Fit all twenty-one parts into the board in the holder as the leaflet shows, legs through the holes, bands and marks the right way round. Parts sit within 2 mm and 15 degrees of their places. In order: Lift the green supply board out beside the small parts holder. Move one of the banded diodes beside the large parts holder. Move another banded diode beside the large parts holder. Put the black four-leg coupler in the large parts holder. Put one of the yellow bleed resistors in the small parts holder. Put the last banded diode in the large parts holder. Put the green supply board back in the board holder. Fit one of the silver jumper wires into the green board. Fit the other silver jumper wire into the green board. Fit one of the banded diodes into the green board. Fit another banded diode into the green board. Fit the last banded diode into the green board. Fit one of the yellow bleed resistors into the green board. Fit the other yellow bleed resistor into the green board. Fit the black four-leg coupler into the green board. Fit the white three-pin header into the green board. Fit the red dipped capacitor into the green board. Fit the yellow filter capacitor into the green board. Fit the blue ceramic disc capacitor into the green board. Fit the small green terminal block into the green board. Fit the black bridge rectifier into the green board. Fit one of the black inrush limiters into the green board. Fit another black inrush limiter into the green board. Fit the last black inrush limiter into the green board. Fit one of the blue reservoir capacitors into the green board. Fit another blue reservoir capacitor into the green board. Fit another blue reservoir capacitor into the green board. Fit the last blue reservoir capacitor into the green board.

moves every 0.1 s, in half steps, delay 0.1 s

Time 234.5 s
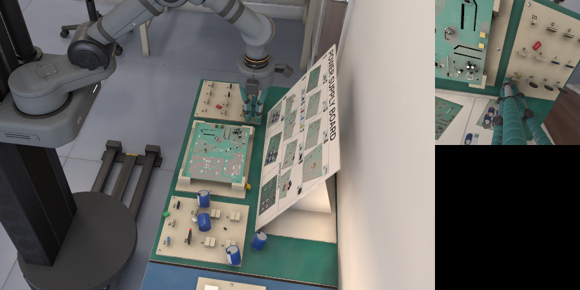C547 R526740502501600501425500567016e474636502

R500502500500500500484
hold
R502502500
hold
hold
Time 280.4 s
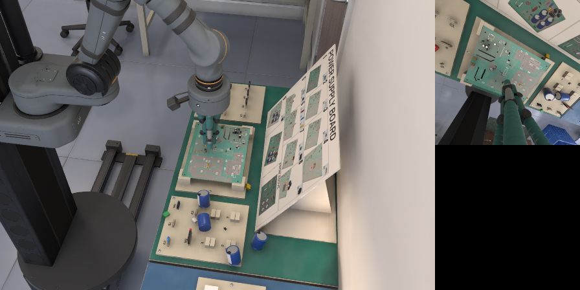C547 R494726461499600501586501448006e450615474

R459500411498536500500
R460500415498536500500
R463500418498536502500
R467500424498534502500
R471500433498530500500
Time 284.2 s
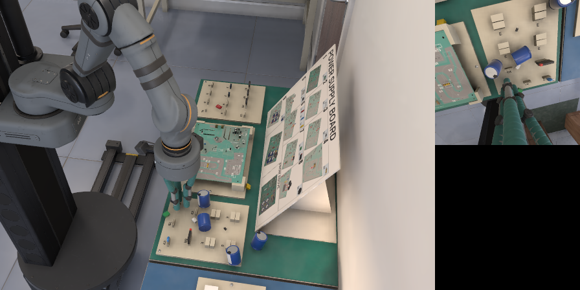C547 R478737423498600500536500407013e449619449

R500500502
R500500502
hold
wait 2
R500498500
R500494500
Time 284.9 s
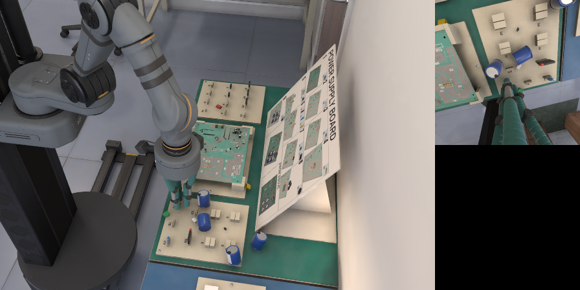C547 R478737423498600500536501407013e449619449

R500492500
R500490500
R500484500
R500482500
R500496498502500498500
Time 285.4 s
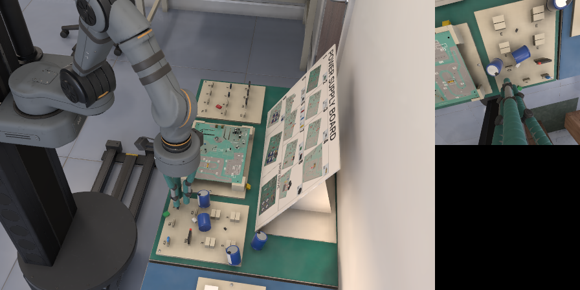C547 R478734423498600500536500407013e447618450

R500512498
R500518498
R500514500
R500508502
hold
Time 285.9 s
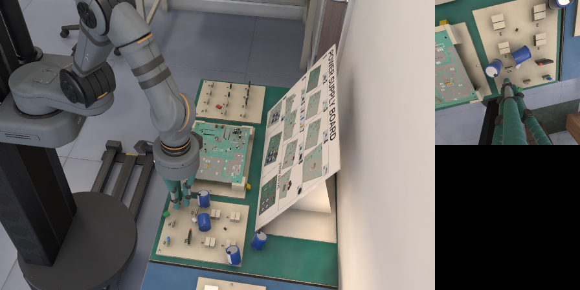C547 R478736423499600501536501407013e448619449

hold
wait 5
R500504500
R500506500
hold
R500500500
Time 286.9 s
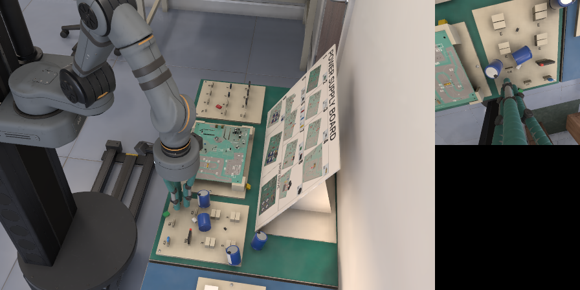C547 R478737423499600501536501407013e448619448

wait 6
R500500500500500502500
R500502500503500504500
hold
R500502500
hold
R500502500500500500487
hold
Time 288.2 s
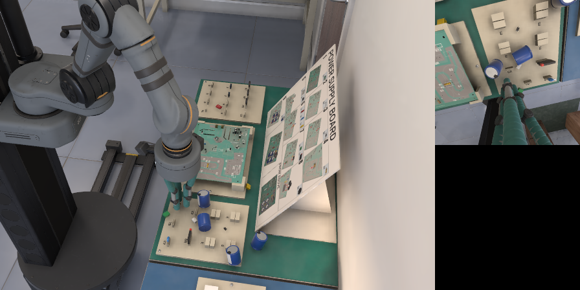C547 R478737423498600502536502407013e449620448

hold
hold
hold
hold
hold
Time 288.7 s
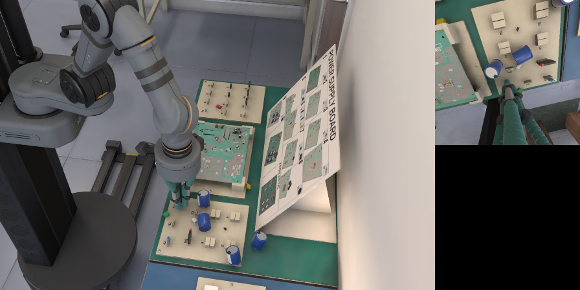C547 R478737423497600502536502407006e449620448

hold
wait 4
R500498500
hold
R500496500
R500494500
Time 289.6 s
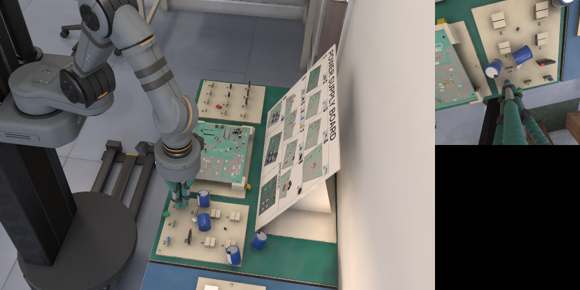C547 R478737423498600502536502407006e449620448

R500492500
R500492500
R500486500
R500484500
R498498500
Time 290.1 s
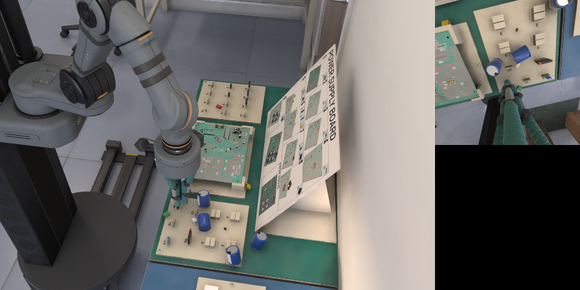C547 R478734423498600502536502407006e448619449

R498514500
R500518500
R500512500
R500506502
hold
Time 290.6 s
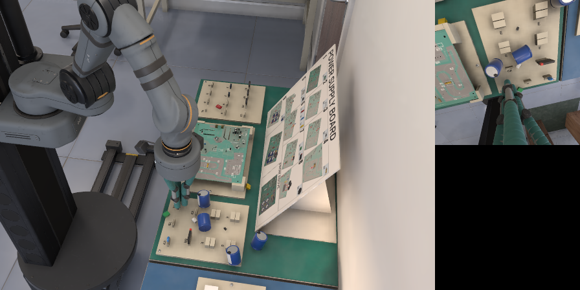C547 R477737423497600502536503407006e448619448

hold
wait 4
R500500498500500502500
R500500498501500504500
R502500498501500504500
R502502500
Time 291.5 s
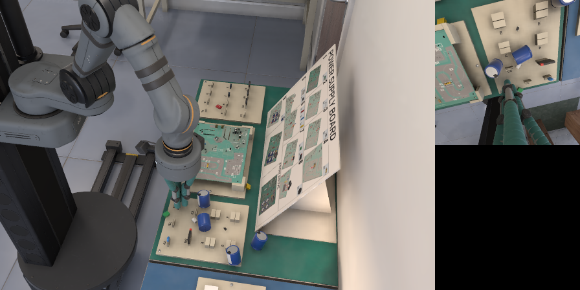C547 R477737423496600502536503407006e449620448

R500502500
hold
hold
hold
R500500500500500500510
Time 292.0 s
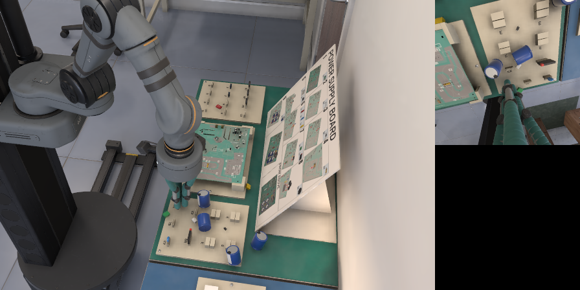C547 R477737423495600502536504407006e450620447

R500500500500500500504
hold
hold
hold
hold
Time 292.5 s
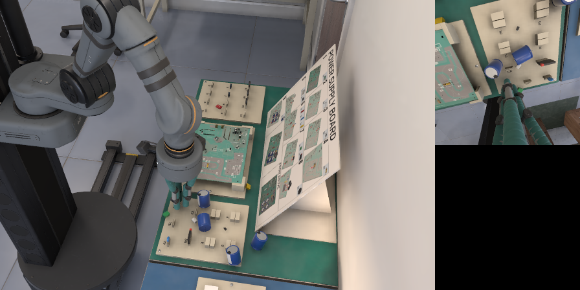C547 R477737423495600502536504407010e450620447

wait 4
R500500502
hold
hold
hold
R500498500
R500494500
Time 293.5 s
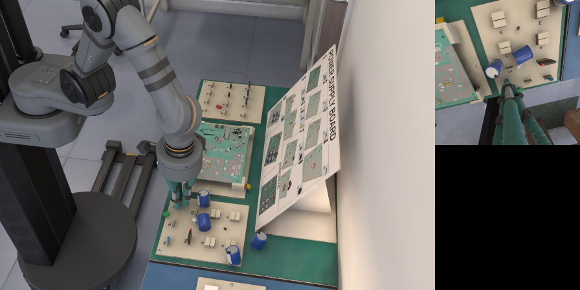C547 R477737423495600502536504407010e450620448

R500492498
R500490498
R500484500500500498500
R500482500499500496500
R498494500497502496500
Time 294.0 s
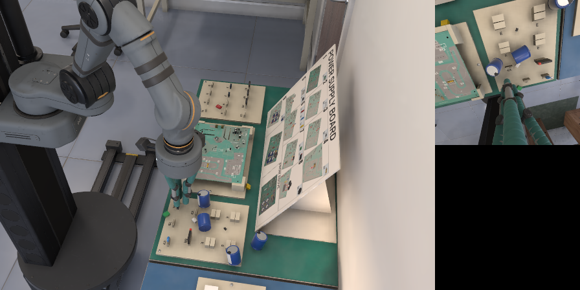C547 R478734423496600502536503407010e448619449

R498510498497502494503
R500516500
R500514500
R500510502
hold
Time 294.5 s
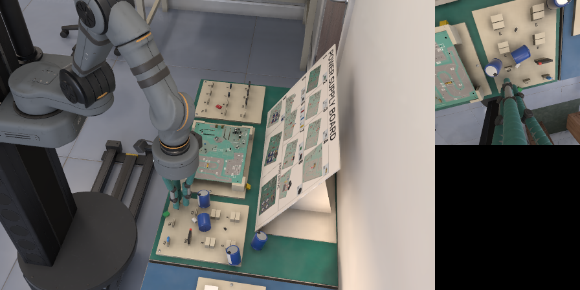C547 R477736423499600500535501406013e447618449

hold
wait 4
R500500500500498500500
R500500502500494500500
hold
hold
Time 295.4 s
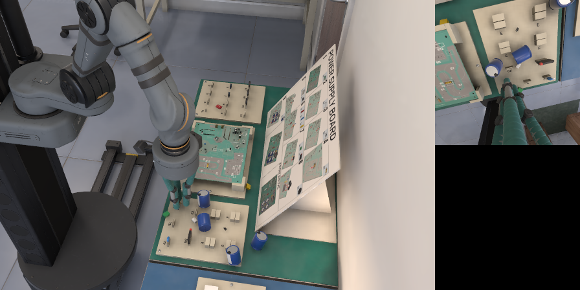C547 R477736423499600500537501407013e448619449

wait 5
R500502500
R500506502
R500508502500502500500
hold
R500500500500500500500
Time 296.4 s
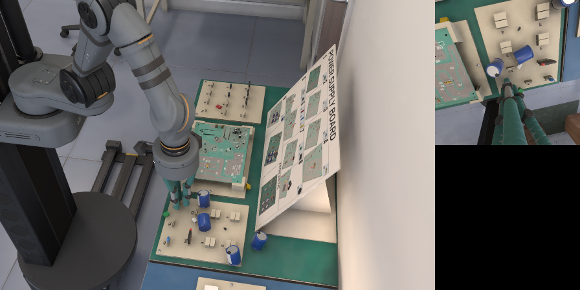C547 R477737423499600500537501407013e448619449

hold
hold
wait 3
R500502500498500498500
R500502500495498497500
hold
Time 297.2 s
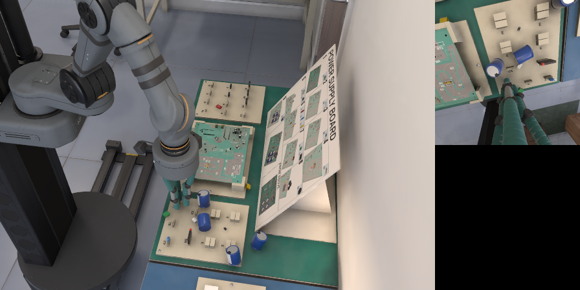C547 R477737423500600500537500407013e448619449

R502502500500500500500
hold
hold
hold
R500502498500500500487
hold
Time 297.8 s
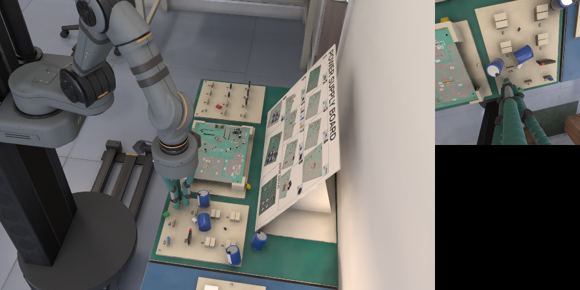C547 R477737423501600499538499407013e447618450

hold
R500502500
hold
hold
hold
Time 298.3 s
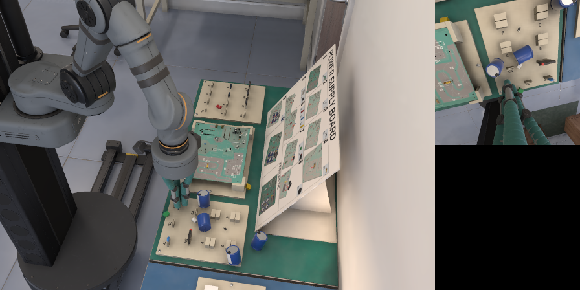C547 R477737423501600499538499407006e447618449

hold
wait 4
R502500500
R502498500
R500496500
R500494500
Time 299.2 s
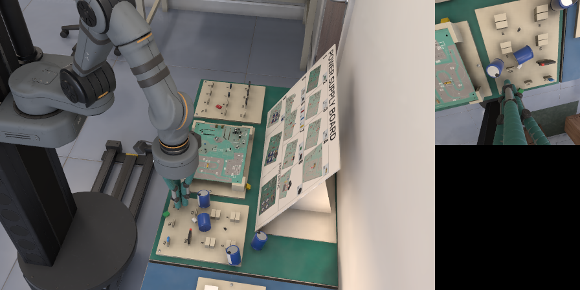C547 R478737423501600499538499407006e447618449

R500492500
R500490500
R498486500
R498486498
R500498498
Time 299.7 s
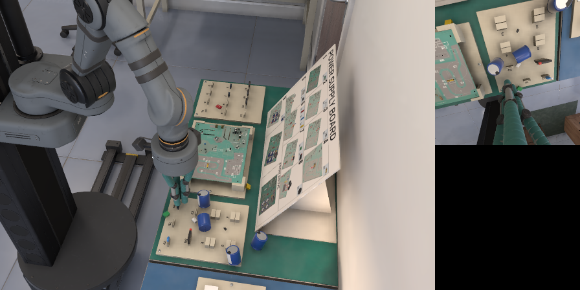C547 R477734423501600499538498407006e446617451

R500512498
R500518500
R500514500
hold
hold
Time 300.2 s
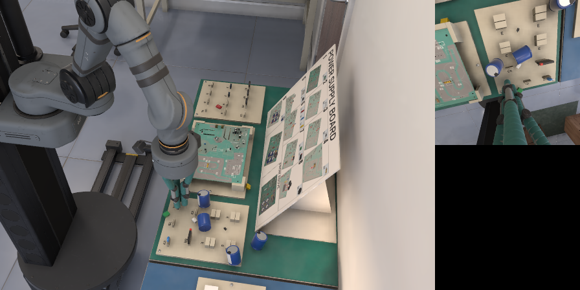C547 R477737423501600499538499407006e447618449

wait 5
R500502500500502502500
R500502500501506504500
R502502500501506504500
R502502500500504502500
hold
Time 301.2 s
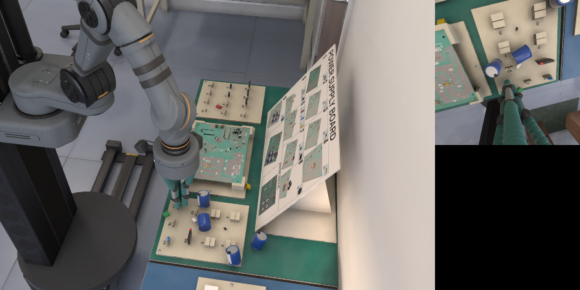C547 R477737423499600499535500406006e448619449

hold
R500500500500500500510
R500500500500500500504
hold
hold
